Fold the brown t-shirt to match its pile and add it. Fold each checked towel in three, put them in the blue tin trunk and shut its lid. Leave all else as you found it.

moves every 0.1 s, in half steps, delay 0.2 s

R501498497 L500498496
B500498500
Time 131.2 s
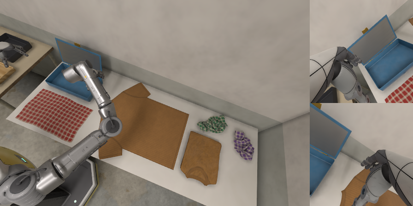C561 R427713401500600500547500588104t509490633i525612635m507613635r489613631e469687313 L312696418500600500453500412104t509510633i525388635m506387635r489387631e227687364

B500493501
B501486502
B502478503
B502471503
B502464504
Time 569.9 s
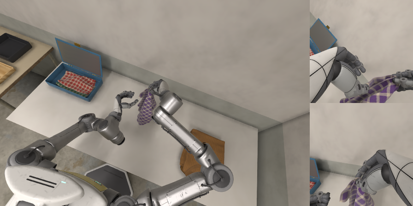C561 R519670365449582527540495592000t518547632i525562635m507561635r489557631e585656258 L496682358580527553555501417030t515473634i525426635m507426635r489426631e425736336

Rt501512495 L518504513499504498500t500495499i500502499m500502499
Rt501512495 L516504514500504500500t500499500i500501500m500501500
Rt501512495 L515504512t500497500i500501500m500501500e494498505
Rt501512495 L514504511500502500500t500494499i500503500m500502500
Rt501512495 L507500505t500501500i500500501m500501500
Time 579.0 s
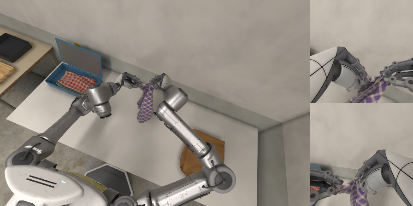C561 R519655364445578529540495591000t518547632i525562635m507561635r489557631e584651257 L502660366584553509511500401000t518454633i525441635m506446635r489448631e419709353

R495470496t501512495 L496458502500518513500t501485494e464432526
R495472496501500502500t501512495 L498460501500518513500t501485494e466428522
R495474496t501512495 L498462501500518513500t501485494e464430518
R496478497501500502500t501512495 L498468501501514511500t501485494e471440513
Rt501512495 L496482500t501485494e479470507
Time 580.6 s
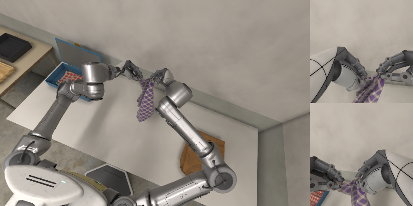C561 R518645364443576530540495591000t518547632i525562635m507561635r489557631e582647257 L502647366574567492489500401000t518454633i525441635m507446635r489448631e409683361

Rt500510496i498491497m500496498 Lt501485494
Rt500507498i498492498m500497499 Lt501485494
R497496499t500507498 Lt501485494
Rt499503499i499495498m500499499r500502500 Lt501485494
Rt499495501i500500499m500502500r500506500 Lt501485494
Rt498490502i500503500m500504501r500508500 Lt501485494
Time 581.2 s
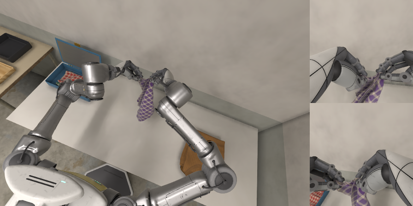C561 R518646364443576530540495591000t518547632i525562635m507561635r489557631e582647258 L502647366574567492489500401000t518454633i525441635m507446635r489448631e409683361

Rt498489502i500504501m500504501r500507500 Lt501485494
Rt499493501 Lt501485494
Ri500502500 Lt501485494
R499498498t500498500i500502500m500502500r500502500 Lt501485494
Rm500502500 Lt501485494
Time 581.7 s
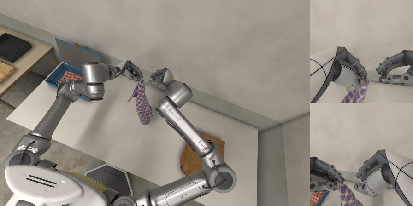C561 R518645364443576530540495591013t516536634i525565636m507565636r489566631e582647258 L502647366574567492489500401000t518454633i525441635m507446635r489448631e409683361

Lt501485494
Rt500498500i500502500m500502500r500502500 Lt501485494
Rt500497500i500503500m500503500r500503500 Lt501485494
Lt501485494
Lt501485494
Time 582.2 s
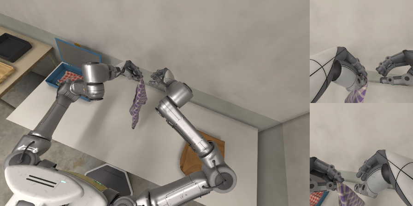C561 R519645364443576530540495591017t516534634i525567636m507567636r489568631e582647257 L502647366574567492489500401000t518454633i525441635m507446635r489448631e409683361

Rt500499500i500501500m500501500r500501500 Lt501485494
R498498496t500498500i500502500m500502500r500502500 Lt501485494
R502498495 Lt501485494
R507502492501500502500t500497500i500503500m500503500r500503500 L497496499501502502500t501485494e492494502
R518508486502500504500i500501500m500501500r500501500 L497496499502504504500t501485494e484486504
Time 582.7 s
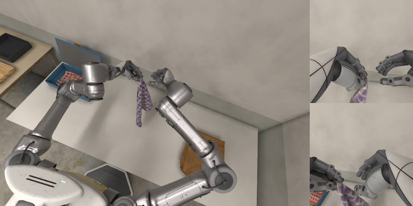C561 R519645364443576530540495591023t515531634i525570636m507570636r489571631e582647257 L502647366574567492489500401000t518454633i525441635m507446635r489448631e409683361

R530516480503500505500t500497500i500502500m500502500r500502500 L497496499501506506500t501485494e482478505
R543524473504498507500t500499500 L497496499502510508500t501485494
R554532465503498510500t500498500i500503500m500503500r500503500 L497494499503512510500t501485494e490484503
R561534462504500512500i500502500m500502500r500502500 L499494498501512511500t501485494
R565536460504500512500t500497500i500503500m500503500r500503500 L499496498502514512500t501485494
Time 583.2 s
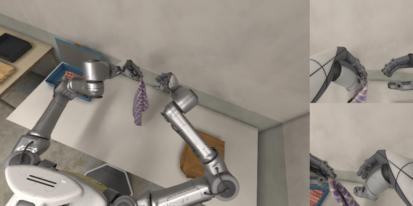C561 R525649360440573531540495591030t515528634i525573636m507573636r489574631e586651249 L502647366570570489485501401000t518454633i525441635m507446635r489448631e406679362

R558534463503500510500 L497496499501514511500t501485494
R532520479503500505500r500501500 L496494500501508506500t501485494
Lt501485494
L494500501t501485494
Lt501485494
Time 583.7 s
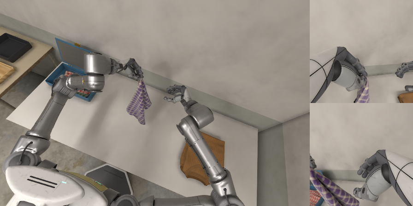C561 R541657352433567533541495591036t514525634i525577636m507577636r489577632e590656231 L502646366562577483474500403000t518454633i525441635m507446635r489448631e405675362

Lt501485494
Lt501485494
R500496496 L499496494t501485494
L498498496t501485494
R496498497 Lt501485494
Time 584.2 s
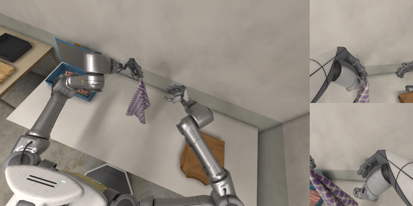C561 R540657352433567533541495591036t514525634i525577636m507577636r489577632e590656231 L502646366562577483474500403000t518454633i525441635m507446635r489448631e405675362

Re499496503 Lt501485494
L496498497t501485494
Lt501485494
Lt501485494
Lt501485494
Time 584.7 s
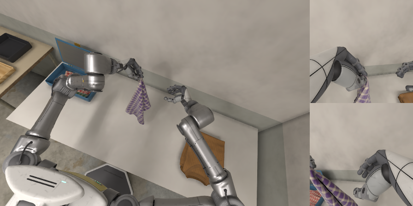C561 R540657352433567533540495591036t514525634i525577636m507577636r489577632e590655231 L502646366562577483474500403000t518454633i525441635m507446635r489448631e406675362

Lt501485494
Lt501485494
Lt501485494
Lt501485494
Lt501485494
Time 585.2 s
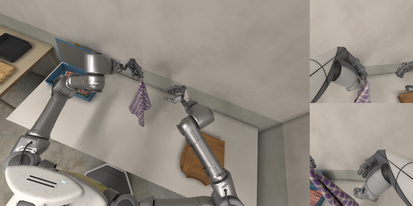C561 R541657352433567533541495591036t514525634i525577636m507577636r489577632e590655231 L502646366562577483474500403000t518454633i525441635m507446635r489448631e406675362

Lt501485494
Lt501485494
Lt501485494
Lt501485494
Lt501485494
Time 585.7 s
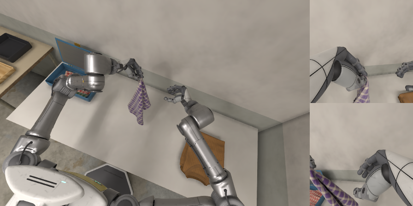C561 R540657352433567533541495591036t514525634i525577636m507577636r489577632e590655231 L502646366562577483474500403000t518454633i525441635m507446635r489448631e406675362

Lt501485494
Lt501485494
Lt501485494
Lt501485494
Lt501485494
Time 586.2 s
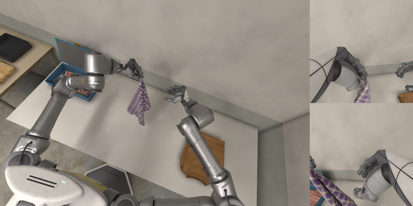C561 R540657352433567533541495591036t514525634i525577636m507577636r489577632e590655231 L502646366562577483474500403000t518454633i525441635m507446635r489448631e406675362

Lt501485494
Lt501485494
Lt501485494
Lt501485494
Lt501485494
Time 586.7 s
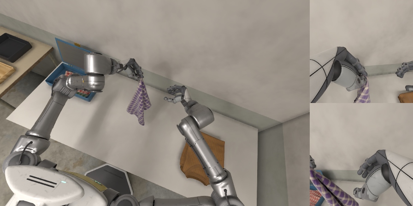C561 R540657352433567533541495591036t514525634i525577636m507577636r489577632e590655231 L502646366562577483474500403000t518454633i525441635m507446635r489448631e406675362

Lt501485494
Lt501485494
Lt501485494
Lt501485494
Lt501485494
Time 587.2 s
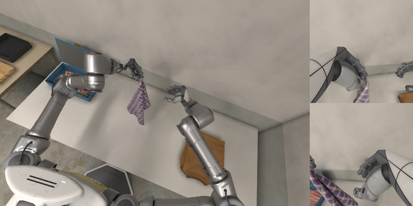C561 R540657352433567533541495591036t514525634i525577636m507577636r489577632e590655231 L502646366562577483474500403000t518454633i525441635m507446635r489448631e406675362

Lt501485494
Lt501485494
Lt501485494
Lt501485494
Lt501485494
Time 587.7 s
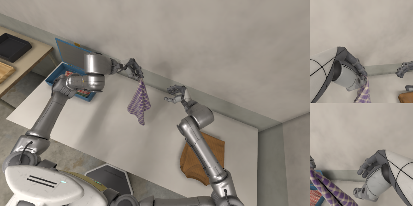C561 R540657352433567533541495591036t514525634i525577636m507577636r489577632e590655231 L502646366562577483474500403000t518454633i525441635m507446635r489448631e406675362

Lt501485494
Lt501485494
Lt501485494
Lt501485494
Lt501485494
Lt501485494
Lt501485494
Lt501485494
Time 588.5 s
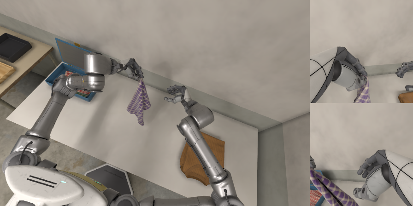C561 R540657352433567533541495591036t514525634i525577636m507577636r489577632e590655231 L502646366562577483474500403000t518454633i525441635m507446635r489448631e406675362

Lt501485494
Lt501485494
Lt501485494
Lt501485494
Lt501485494
Lt501485494
Lt501485494
Lt501485494
Lt501485494
Lt501485494
Lt501485494
Lt501485494
R496502497501502502500 L496498502500498500500t501485494
R496518497500506504500 L494498510500490500500t501485494
R495532498501510506500i500499500m500499500 L493498517501484497500t501485494e496492500
R495536498504512507500 L495498521501480497500t501485494e483480502
R493538499505514509500 L495498521500480500500t501485494e485474501
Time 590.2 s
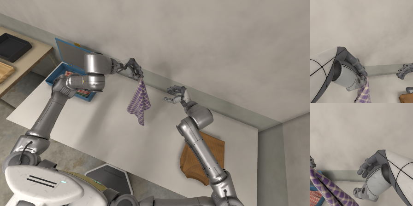C561 R540658352433566534542495591036t514525634i525577636m507577636r489577632e591656230 L502646367562577484475500403000t518454633i525441635m507446635r489448631e406674362

R490538498503512510500 L493496522500480500500t501485494e491480500
R488536499502512508500t500501500r500499500 L493498522499480498500t501485494
R489536501502512508500 L493498522501480497500t501485494
R488536502504512507500 L495500521502482499500t501485494
R485534501504512507500 L496500518500482500500t501485494e504486498
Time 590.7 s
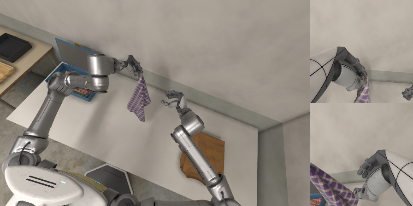C561 R539669352433560544553497585035t514525634i525576636m507576636r489577631e592660227 L501646374565576496495500400000t518454633i525441635m507446635r489448631e403669362

R485530501504514507500i500499500m500499500 L496498518499482498500t501485494e495478498
R485528501504514507500 L494496519501480497500t501485494e495478498
R483528502504512507500 L493498522502480499500t501485494e501480497
R483528502504512507500 L495498521502482499500t501485494e501480497
R483528502503514505500t500501500r500499500 L495500521499482498500t501485494e496480497
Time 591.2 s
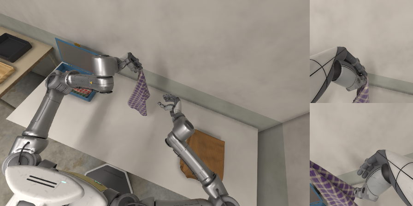C561 R537678354435554554563498578034t514526634i525575636m507575636r489576631e593669228 L501646380565575508512500401000t518454633i525441635m507446635r489448631e403665361

R481526503503514505500 L495498521499482498500t501485494e498478496
R480522506503512505500 L494498519502482499500t501485494e504480495
R480520506504512503500 L494498519502482499500t501485494e504480495
R482520505504514503500i500499500 L496498518502482499500t501485494e506478495
R481518503504514503500 L496498518501482497500t501485494e511480494
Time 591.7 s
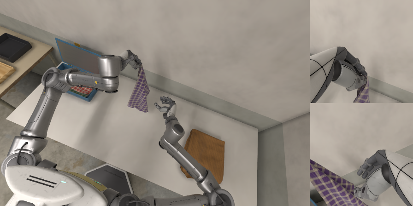C561 R533685355439548563572500570033t515526634i525575636m507575636r489576631e593679233 L500647386564575519529500404000t518454633i525441635m507446635r489448631e402659360

R479516504502512504500 L494498519501482497500t501485494e511482494
R477514507502514504500 L494498519502482499500t501485494e512480494
R476516510504514503500t500501500m500499500r500499500 L495498521502482499500t501485494e512480494
R476516510504514503500 L495498521501482497500t501485494i498510497
R474516511504514503500 L497498520501482497500t501485494
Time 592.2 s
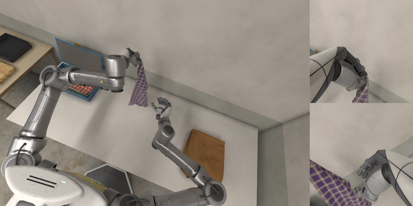C561 R529690357446545571580501560032t515526634i525574636m507575636r489575631e592689242 L500646393560574530544501410000t518454633i525441635m507446635r489448631e404654359

R472514512504514503500 L496498518502482499500t501485494i498510496r500501500
R471514513504514503500e471554558 L496498518500482500500t501484494m499507497
R470512516504514503500e463568560 L496498518502482499500t501484494
R468514517504514503500e453574562 L496498518502482499500t501484493
R466514517504516500500e450576560 L497498520501482497500t501484493
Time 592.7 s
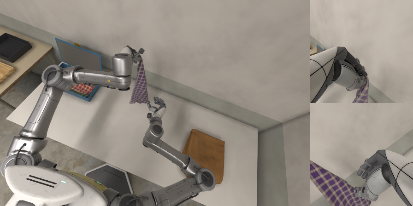C561 R523694361455541579587501549031t515527634i525574636m507574636r489575631e587700254 L500646399555573540558500419000t518454633i524441635m507447635r489449632e408651358

R464514518504516500500i500499500m500499500e442572562 L495500521501482497500t501484493
R465512520504516503500e437568557 L496498518502484499500t501484493
R464510521504514503500e435560554 L496498518502484499500t501484493
R464510521504516500500 L496498518502482499500t501484493
R462510522504516500500t500501500r500499500 L496498518502482499500t501484493
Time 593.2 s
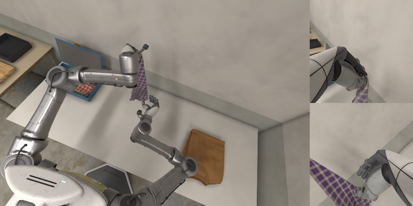C561 R516698366466538586593501537030t515527634i525573636m507574636r489575631e573719270 L499647405549572549570500429000t518454633i524441635m507447635r489449631e414650356

R461508525504516500500e437532548 L496498518502482499500t501484493
R461506525504514500500e426542545 L498498517504484498500t501484493
R460506523503516501500e423542542 L498498517504484498500t501484493
R458506524504516500500e418538538 L496498518501484497500t501484493
R457504527504516500500e416534534 L498498517501482497500t501484493
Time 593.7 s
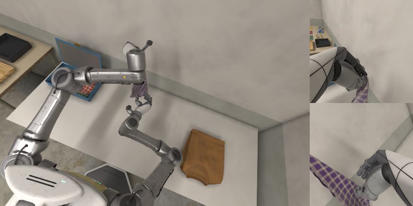C561 R507701373478535591597501523029t515528634i525573636m507573635r489574631e556729283 L499647411541571557581501441000t518454633i524441635m507447635r489449631e420649353

R457504527504516500500e417528532 L498498517502482499500t501484493
R457502527504516500500e416524530 L498498517502484499500t501484493
R463500524504514500500e425518525 L497498515504486498500t501484493
R477498512502508499500e457508513 Lt501484493
R492498502 L497498499t501484493
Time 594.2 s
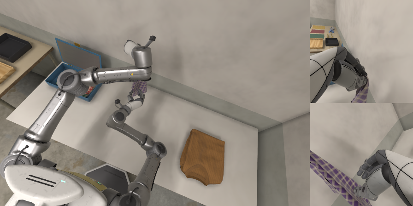C561 R497702381492532594600500509029t515528634i525573636m507573635r489574631e533737293 L498647417533570563589500454000t518454633i524441635m507447635r489449631e428648350

L500498496t501484493
Lt501484493
Lt501484493
Lt501484493
L496498497t501484493
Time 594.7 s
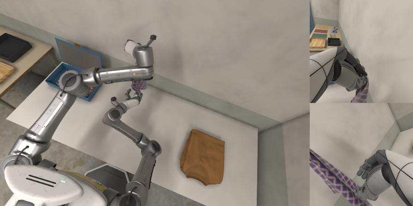C561 R494702383495531595600500505029t515528634i525573636m507573635r489574631e528738295 L498647418531569565590500457000t518454633i524441635m507448635r489449631e429648349

R499498498 L496498497t501484493
Lt501483493
Lt501483493
Lt501484493
Lt501484493
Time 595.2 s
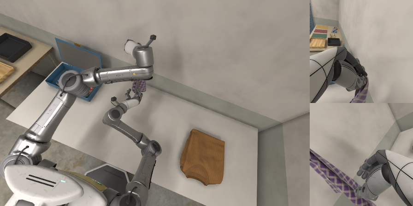C561 R494702383495531595600500505029t515528634i525573636m507573635r489574631e528738294 L498647418531569565590500457000t518454633i524441635m507448635r489449631e429648349

Lt501484493
Lt501483493
Lt501483493
Lt501484493
Lt501484493
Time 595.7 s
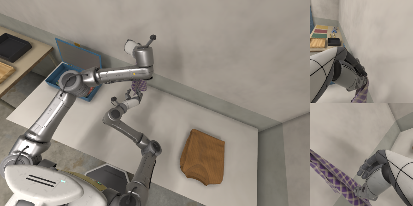C561 R494702383495531595600500505029t515528634i525573636m507573635r489574631e528738294 L498647418531569565590500457000t518454633i524441635m507448635r489449631e429648349

Lt501483493
Lt501483493
Lt501484493
Lt501484493
Lt501483493
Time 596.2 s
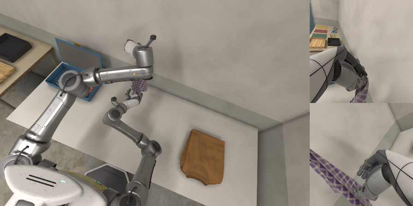C561 R494702383495531595600500505029t515528634i525573636m507573635r489574631e528738294 L498647418531569565590500457000t518454633i524441635m507448635r489449631e429648349

Lt501483493
Lt501483493
Lt501484493
Lt501484493
Lt501483493
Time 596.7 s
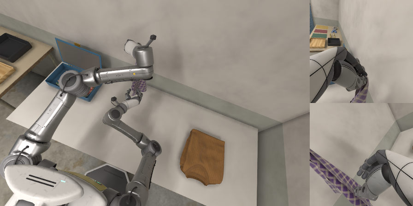C561 R494702383495531595600500505029t515528634i525573636m507573635r489574631e528738294 L498647418531569565590500457000t518454633i524441635m507448635r489449631e429648349

Lt501483493
Lt501483493
Lt501484493
Lt501484493
Lt501483493
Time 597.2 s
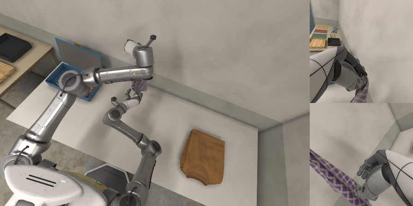C561 R494702383495531595600500505029t515528634i525573636m507573635r489574631e528738294 L498647418531569565590500457000t518454633i524441635m507448635r489449631e429648349

Lt501483493
Lt501483493
Lt501484493
Lt501484493
Lt501483493
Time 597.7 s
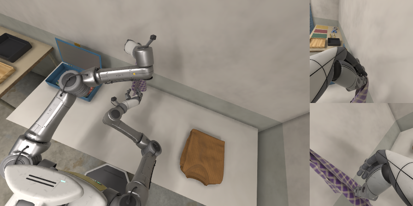C561 R494702383495531595600500505029t515528634i525573636m507573635r489574631e528738294 L498647418531569565590500457000t518454633i524441635m507448635r489449631e429648349

Lt501483493
R498500496 L498502496t501483493
R493510490500502500500 L500514496t501484493
R487520484498502501500 L500524496t501484493
R485524483497502499500 L499532494t501483493
R485526485497504499500 L496532493t501483493
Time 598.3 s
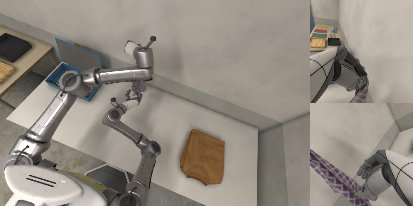C561 R493704382496531595600500505029t515528634i525573636m507573635r489574631e527739294 L498649418531569565590500457000t518454633i524441635m507448635r489449631e429649350

R484526486496504500500 L496532493t501483493
R483526489496504500500e489510497 L496532493t501484493e495518507
R485526492496504500500e490508498 L494532492t501484493
R486526494496504500500e487508497 L490532494t501483493
R483526493496504500500e485510497 L486532494498500501500t501483493
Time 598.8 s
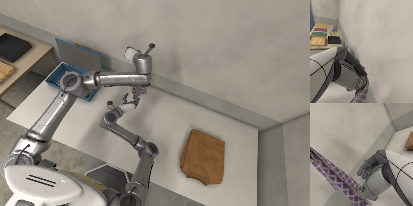C561 R490712378499534594600500501029t515528634i525573636m507573635r489574631e524743292 L498658417531569566590500457000t518454633i524441635m507448635r489449631e427655352

R483526493494504501500e483508498 L481532494t501483493
R482526496494504501500e478510498 L475532495t501484493
R481526498493504499500e469518491 L475532495t501484493e472516512
R481528498493504499500e460524489 L475534495t501483493e472512512
R483530498494504501500e468520490 L475532495t501483493e473512509
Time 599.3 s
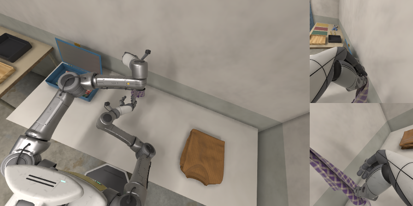C561 R486719378502539592600500498029t515528634i525573636m507573635r489574631e519745291 L493667416531569565590500457000t518454633i524441635m507448635r489449631e421661356

R483528498496502500500e476514492 L479534495t501483493e478514509
R484528499496502500500e469518487 L483536493t501484493e481516507
R485532501496504500500e462522484 L486538491t501484493e485518506
R484532499496504500500e470518486 L487538493t501483493e488520506
R484532499496502500500 L489538492t501483493e489522506
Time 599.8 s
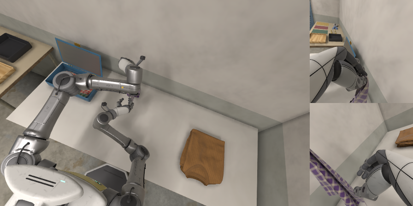C561 R481728378505544590600500495029t515528634i525573636m507573635r489574631e510751288 L488677415531569565590500457000t518454633i524441635m507448635r489449631e413664359

R485532501 L491540491t501483493e491520505
R485534501496502502500e496500500 L491542491t501484493
R485536501496502500500e497498504 L491542491t501484493
R483536502496502500500e498496505 L490542489t501483493
R483536502e497498504 L492544488t501483493
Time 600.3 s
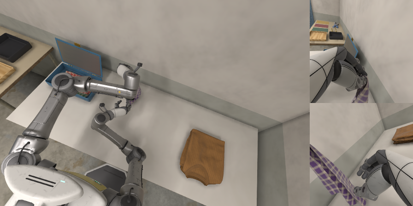C561 R477737379507547588600500492029t515528634i525573636m507573635r489574631e505754286 L485688414531569565590500457000t518454633i524441635m507448635r489449631e409669361

R483536502496500502500e498494505 L494544489t501483493
R485534501496500500500e496498502 L495542491t501484493
R493518499 L498524492t501484493
R497504499 Lt501483493
Lt501483493
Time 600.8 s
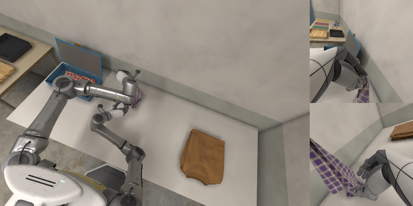C561 R473747380508550586600500491029t515528634i525573636m507573635r489574631e504753287 L483699412531569565590500457000t518454633i524441635m507448635r489449631e406677362

L501498497t501483493
L501498497t501484493
R501498497 Lt501484493
Lt501483493
R503498496 L503496496t501483493
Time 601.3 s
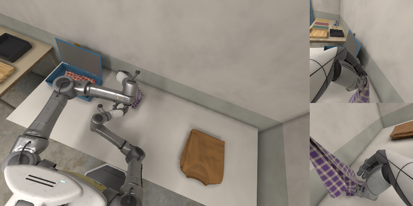C561 R473747380508550586600500491029t515528634i525573636m507573635r489574631e504753287 L483700412531570565590500457000t518454633i524441635m507448635r489449631e406678362

Lt501483493
Lt501484493
Lt501484493
Lt501483493
Lt501483493 B500501500
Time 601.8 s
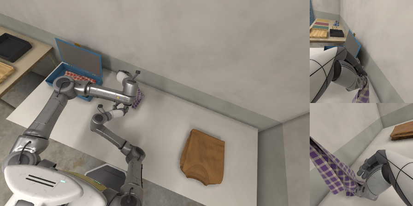C561 R473747380508550586600500491029t515528634i525573636m507573635r489574631e504753287 L484700412531570565590500457000t518454633i524441635m507448635r489449631e406677362

Lt501483493 B500510500
Lt501484493 B500524500
Lt501484493 B500539499
L484500504t501483493 B500549499
Lt501483493 B500555499
